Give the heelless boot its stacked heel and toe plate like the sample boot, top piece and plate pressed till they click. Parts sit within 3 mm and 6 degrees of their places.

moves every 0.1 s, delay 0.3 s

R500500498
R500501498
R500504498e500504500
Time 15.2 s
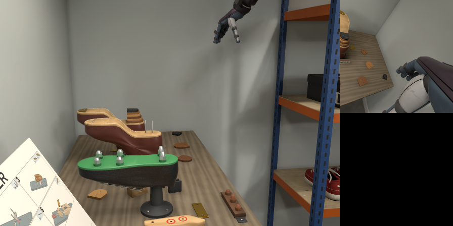C512 R554504556500600500429500571080t513490603i518589604m503590605r489590602l476588586e629442571

R501508499e500509500
R501513499e500514500
R500517499e500518500
R500522498e499522500
R500525498e499523500
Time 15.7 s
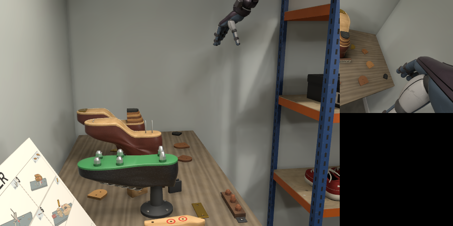C512 R554506556500600500429500571080t513490603i518589604m503590605r489590602l476588586e629444571

R500522498e500521500
R500521499e500521500
R500520499e500521500
R501521499e500522500
R501521498e500522500
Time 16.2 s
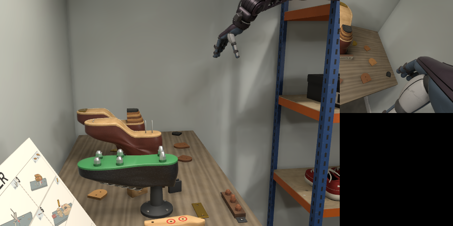C512 R554518556500600500429500571080t513490603i518589604m503590605r489590602l476588586e629455571

R500521498e500522500
R500520498e500521500
R500519499e500520500
R500519499e500520500
R500519499e500520500
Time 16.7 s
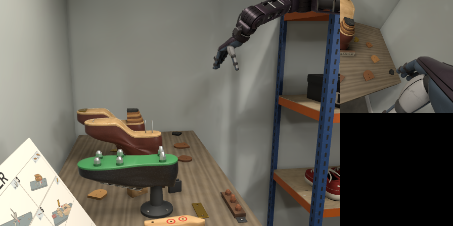C512 R554529556500600500429500571080t513490603i518589604m503590605r489590602l476588586e629466571

R501519498e500520500
R501519498e500519500
R500519498e500519500
R500519499e500519500
R500518499e500519500
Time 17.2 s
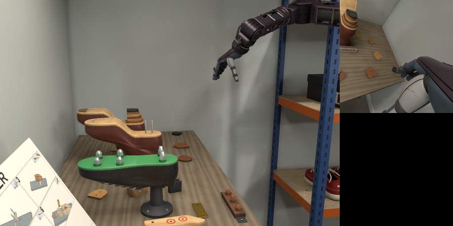C512 R554540556500600500429500571080t513490603i518589604m503590605r489590602l476588586e629477571

R500518499e500519500
R500517498e500518500
R500517498e500518500
R501518498e500519500
R501519499e500519500
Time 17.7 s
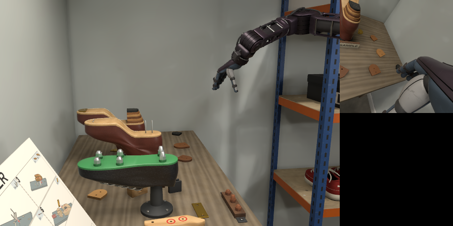C512 R554550556500600500429500571080t513490603i518589604m503590605r489590602l476588586e629486571

R500518499e500519500
R500518499e500519500
R500519499e500519500
R500519499e500519500
R500518499e500519500
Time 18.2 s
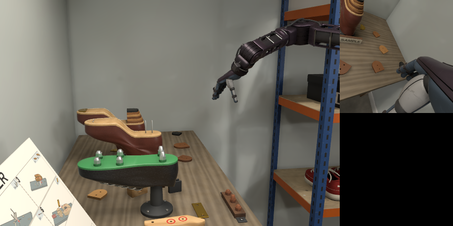C512 R554559556500600500429500571080t513490603i518589604m503590605r489590602l476588586e629496571

R500515498e501517500
R501511498e501514500
R501505499
hold
hold
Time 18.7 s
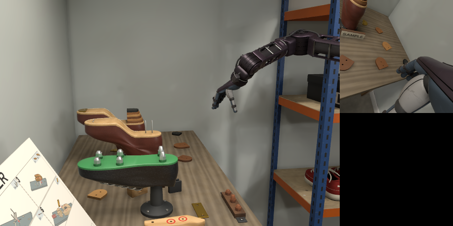C512 R554569556500600500429500571080t513490603i518589604m503590605r489590602l476588586e629506571

R500501498
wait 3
Rr500499500
Ri501500500r500485501l500495502
Ri502500500m501500500r501459492l503472506
Rm502500500r502448467l506450491
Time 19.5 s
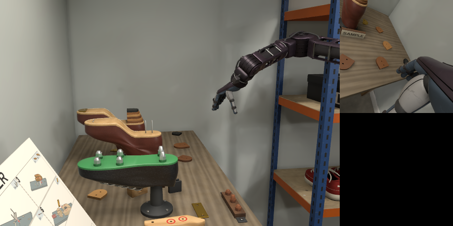C512 R554569556500600500429500571080t513490603i518589604m503590605r489590602l476588586e629508571

Rr502463457l505453467
Rr501486464l501475462
Rl501495475
Rr500500494l501501491
Rt500504501i500495501m500495500l501500496
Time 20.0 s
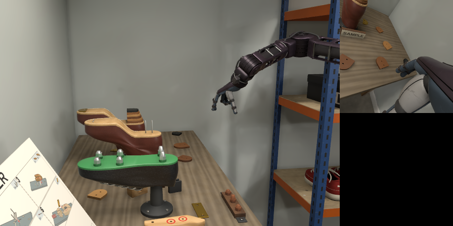C512 R554570556500600500429500571080t513490603i520589604m505590605r491534566l481532567e629508571

R505499503500501500500i500493501
R510497509500502500500t500505501m500495500
R520494519500505500500t500506501m500498500e518485509
R528491528500507500500t500521502i500491501m500491500r500500498l500501498e526480512
R535489533501508500500t500506501i500497500m500497500r500500499l500501500e533485516
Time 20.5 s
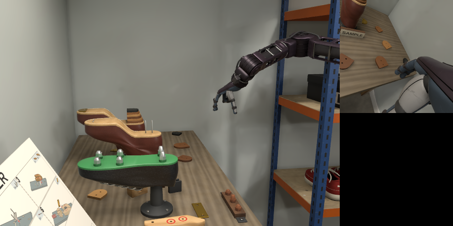C512 R555569557500600500430500571078t513493604i520583605m505585605r491534556l482532550e630508571

R502499499500500500500t500518500i500491501m500490500r500500498l500500499
Rt501528495i499486500m500485498r500500498l501500498
Rt502532494i499484500m500483498
Rr500500498l501500498
Rt501507498m500496500r500500498l500500498
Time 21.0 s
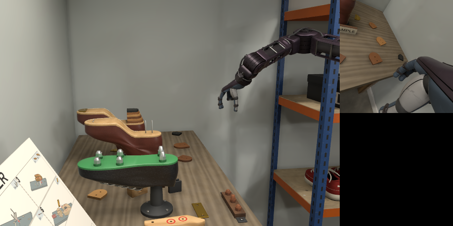C512 R559568561500600499433500574050t513512606i520574606m505576605r491534554l482533549e634504574

Rt498476503i501505499m500505501r500500502l500500502
Rt498462504i501518500m500517502r500501503l500500503
Rt498465502i501520499m500519501
Rr500500502
hold
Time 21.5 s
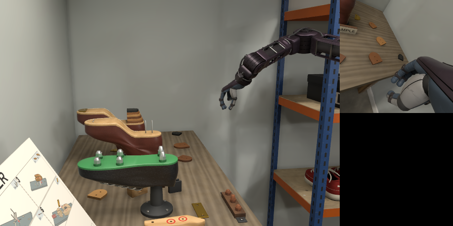C512 R559568561500600499433500574027t513525604i519564606m505565604r492534553l482533548e634504574

Ri500502500
B503503501
B511509502
B522518503
B533527505
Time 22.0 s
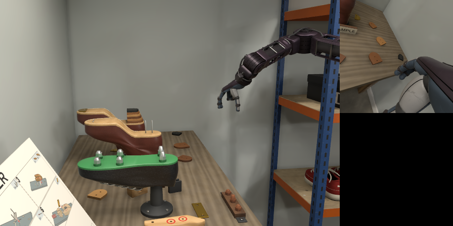C512 R559568561500600499433500574071t512498604i520582605m505582605r492534556l482533550e634504574

B541534507
B545538508
B546538507
B545537507
B539533506
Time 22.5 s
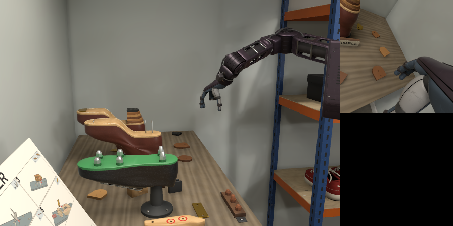C512 R538568561500600499431500573072t512497604i520582605m505582605r492534556l482533550e615504575

B531526505
B523519503
B512510502
hold
hold
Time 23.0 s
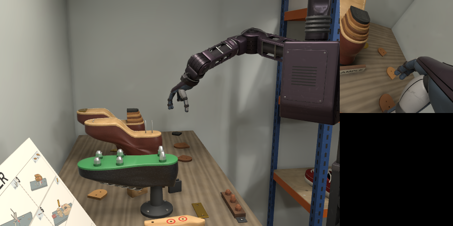C512 R508568561500600499430501571072t512497604i520582605m505582605r492534556l482533550e584504576

hold
R499501500
hold
hold
hold
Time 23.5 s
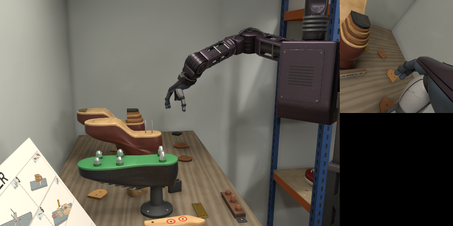C512 R507568561500600499430500571072t512497604i520582605m505582605r492534556l482533550e580504576

R501500499
R502505503500502500500
R503511509500506500500
R506521518500511500500
R508530525501514500500
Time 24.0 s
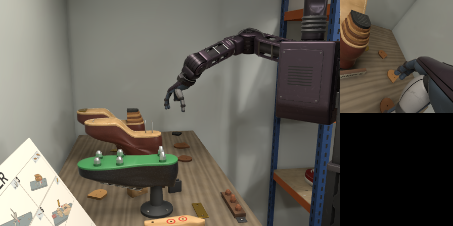C512 R506569561500600499430500571072t512497604i520582605m505582605r492534556l482533550e580504576

R510536530501516500500
R510538531500518500500e501523504
R510537531500518500500e499524502
R509534528501516500500e497523500
R507526521501512500500e499517500
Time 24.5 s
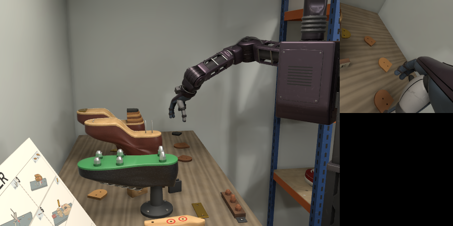C512 R510583573500600499448500585072t512497604i520582605m505582605r492534556l482533550e581513578

R504516513501508500500
R502507505
R501502501
hold
hold
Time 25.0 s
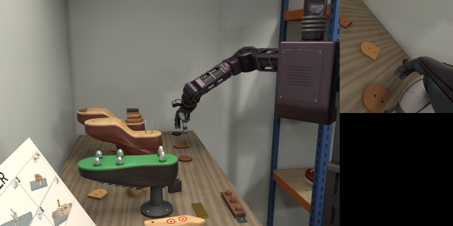C512 R513597585500600500468500595072t512497604i520582605m505582605r492534556l482533550e580522579

hold
hold
R500499498
R500498497
R500498497
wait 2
R500503500
R500508501
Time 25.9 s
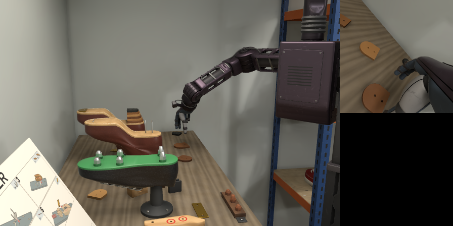C512 R513597585500600500468500595072t512497604i520582605m505582605r492534556l482533550e580523579

R500517502
R500523502
R500527502
R500526501500501501500
R500522499
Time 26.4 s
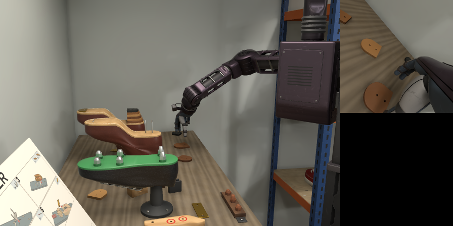C512 R513602586500600500468500595072t512497604i520582605m505582605r492534556l482533550e580525578

R500517498e496509495
R500512499
R500508500
R500505499
hold
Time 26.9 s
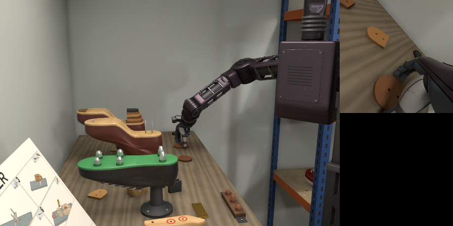C512 R513613587500600500469500595072t512497604i520582605m505582605r492534556l482533550e578534576

R501503498
hold
Rm501500501
Rt501499500
hold
R500502499
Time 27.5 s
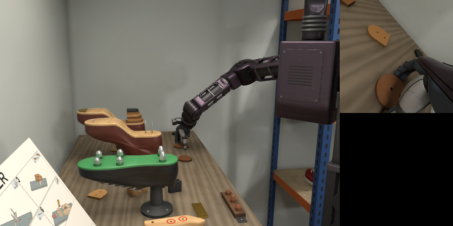C512 R513615587499600501469499595072t513497604i520582605m505582605r492534556l482533550e578535575

R500500499m500499501
Rt500514501i500488500m500487501
Rt500514500
Rt500512500i500489500m500488500
Rt500501500i500499500m500500499
Rt500510500i499495500m500497499r500500498l500500499
Rt501519499i499491500m499492499l500500498
Rt501523498i499489500m499490499r500500497
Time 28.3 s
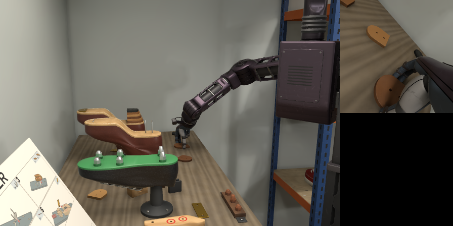C512 R513614587499600501469499595056t513505605i520573605m506574606r492534556l482533550e578535576

Rt502524497i499487499m500489499l501500498
Rr500500498l501501498
Rr500500498
Rr500500498l500500498
R500500498
R500498498r500500498l500500498
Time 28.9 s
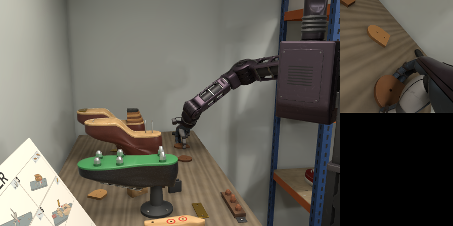C512 R513615587499600500469500595054t513506605i520572605m505573605r492534552l483534546e578535576

R500494499
R500484499
R501472499r500501498l500501499
R501459499
R500450499e507467508
R500445499e506460505
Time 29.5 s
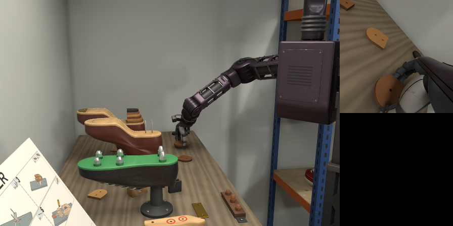C512 R513610587499600500469500595054t513506605i520572605m506573605r492534549l482534544e578533576

R500443498e504456501
R500442499r499501499e505454498
R500443499500500499500e505454494
R500442499e507457493
R500443498e507456489
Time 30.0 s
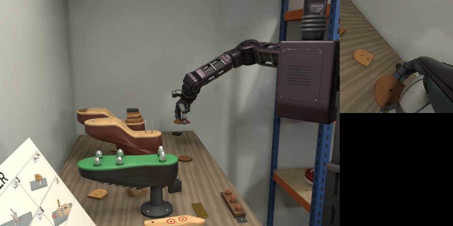C512 R513584587499600500469500595054t513506605i520572605m506573605r492535548l482535543e582515580

R500446499e507462489
R500450498e506464486
R500462498e505474489
R500475498e503485493
R500488499
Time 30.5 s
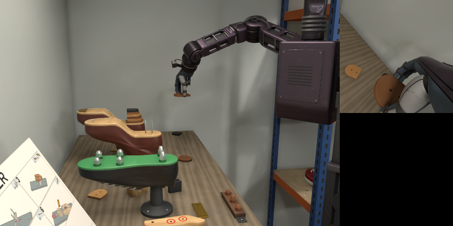C512 R514555587500600500469500595054t513506605i520572605m506573605r491535547l482535543e585493575

hold
hold
R500499499
hold
B500501503
B502504512
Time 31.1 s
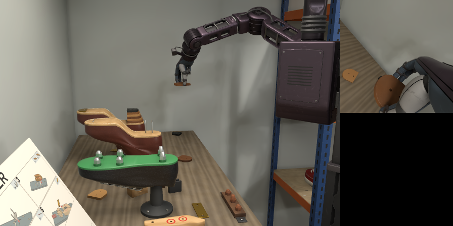C512 R514546587500600500469500595054t513506605i520572605m506573605r491535547l482535543e587485572

B504509526
B506514539
B508518551
B510522561
B511525568
B511526573
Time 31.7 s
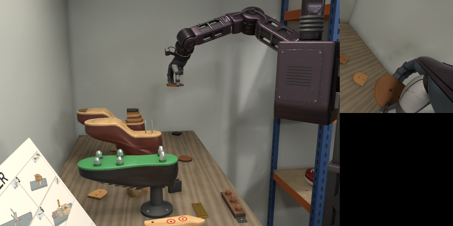C512 R506546580500600500464500593054t513506605i520572605m506573605r491535547l482535543e577485569

B511526574
B511527574
B510526572
B509524567
B509521560
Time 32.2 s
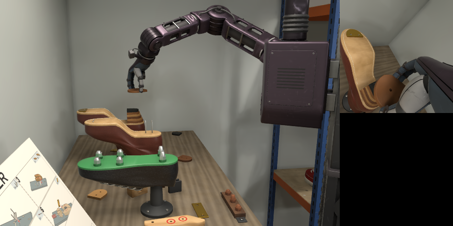C512 R467546540500600500440500580054t513506605i520572605m506573605r491535547l482535543e541485550

B508518550
B506513538
B504509525
B502504511
hold
